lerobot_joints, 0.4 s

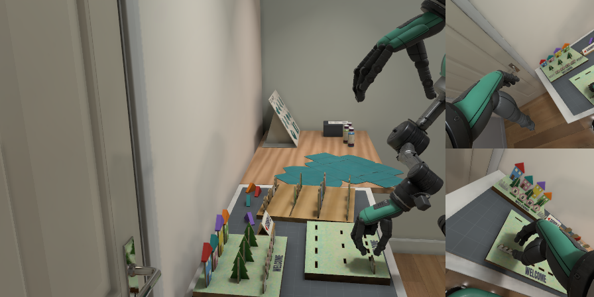R joints 42 -7 -89 84 0 -92 91, 345 183 76, 7 1 -100, 100 -5 7, 16, tips 15 31 125, 24 62 125, 7 62 125, -10 40 65, -22 39 59. L joints -4 79 51 116 86 -102 18, 348 431 506, 0 0 -100, -100 -1 0, 96, tips 15 12 123, 21 -106 124, 4 -106 125, -13 -107 122, -28 -104 102. Torso joints 387. Base. Camera 485 1252 621, 20 -95 -25, -98 -20 -4
{"right_j1.pos": 42.2, "right_j2.pos": -6.6, "right_j3.pos": -88.7, "right_j4.pos": 84.3, "right_j5.pos": -0.1, "right_j6.pos": -91.9, "right_j7.pos": 91.2, "right_grip.pos": 16, "right_thumb_x.pos": 15.2, "right_thumb_y.pos": 31.5, "right_thumb_z.pos": 124.5, "right_index_x.pos": 23.5, "right_index_y.pos": 62.4, "right_index_z.pos": 125.2, "right_middle_x.pos": 6.6, "right_middle_y.pos": 61.5, "right_middle_z.pos": 125.0, "right_ring_x.pos": -9.7, "right_ring_y.pos": 40.2, "right_ring_z.pos": 64.9, "right_little_x.pos": -21.6, "right_little_y.pos": 38.9, "right_little_z.pos": 58.7, "left_j1.pos": -3.6, "left_j2.pos": 79.4, "left_j3.pos": 51.4, "left_j4.pos": 115.6, "left_j5.pos": 86.4, "left_j6.pos": -101.8, "left_j7.pos": 17.7, "left_grip.pos": 100, "left_thumb_x.pos": 15.0, "left_thumb_y.pos": 12.0, "left_thumb_z.pos": 123.1, "left_index_x.pos": 21.1, "left_index_y.pos": -105.7, "left_index_z.pos": 124.2, "left_middle_x.pos": 4.0, "left_middle_y.pos": -106.2, "left_middle_z.pos": 125.3, "left_ring_x.pos": -12.5, "left_ring_y.pos": -106.9, "left_ring_z.pos": 121.5, "left_little_x.pos": -28.2, "left_little_y.pos": -104.4, "left_little_z.pos": 102.2, "t1.pos": 386.7, "forward.pos": 0.0, "left.pos": 0.0, "turn_left.pos": 0.0}

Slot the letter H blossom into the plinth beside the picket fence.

{"right_j1.pos": 45.7, "right_j2.pos": 6.8, "right_j3.pos": -84.6, "right_j4.pos": 98.5, "right_j5.pos": 4.6, "right_j6.pos": -95.5, "right_j7.pos": 86.5, "right_grip.pos": 16, "right_thumb_x.pos": 15.3, "right_thumb_y.pos": 31.6, "right_thumb_z.pos": 124.5, "right_index_x.pos": 24.4, "right_index_y.pos": 62.3, "right_index_z.pos": 125.9, "right_middle_x.pos": 6.6, "right_middle_y.pos": 62.5, "right_middle_z.pos": 124.9, "right_ring_x.pos": -9.7, "right_ring_y.pos": 39.9, "right_ring_z.pos": 65.5, "right_little_x.pos": -21.4, "right_little_y.pos": 38.9, "right_little_z.pos": 58.9, "left_j1.pos": -3.6, "left_j2.pos": 79.4, "left_j3.pos": 51.4, "left_j4.pos": 115.5, "left_j5.pos": 86.4, "left_j6.pos": -101.8, "left_j7.pos": 17.7, "left_grip.pos": 100, "left_thumb_x.pos": 15.0, "left_thumb_y.pos": 12.0, "left_thumb_z.pos": 123.1, "left_index_x.pos": 21.1, "left_index_y.pos": -105.7, "left_index_z.pos": 124.2, "left_middle_x.pos": 4.0, "left_middle_y.pos": -106.2, "left_middle_z.pos": 125.3, "left_ring_x.pos": -12.5, "left_ring_y.pos": -106.9, "left_ring_z.pos": 121.5, "left_little_x.pos": -28.2, "left_little_y.pos": -104.4, "left_little_z.pos": 102.2, "t1.pos": 386.4, "forward.pos": 0.0, "left.pos": 0.1, "turn_left.pos": 0.0}
